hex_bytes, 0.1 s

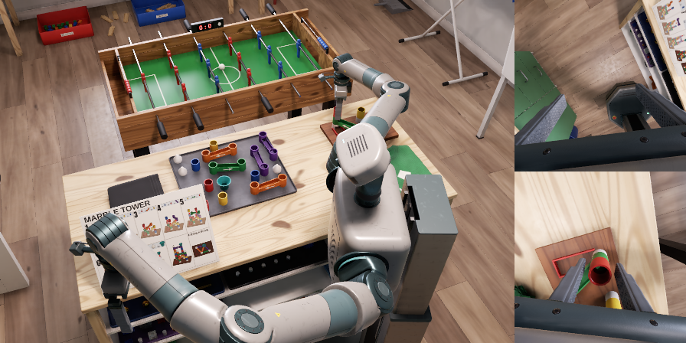R 327 1505 1818, -1 100 0, 7 0 100, 54. L -316 1110 653, 0 100 0, 3 0 100, 128. Base. Camera 1610, -1 72 70, 100 2 0

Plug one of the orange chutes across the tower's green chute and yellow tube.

8077FA7E8800800800936800800800800800800000800800800
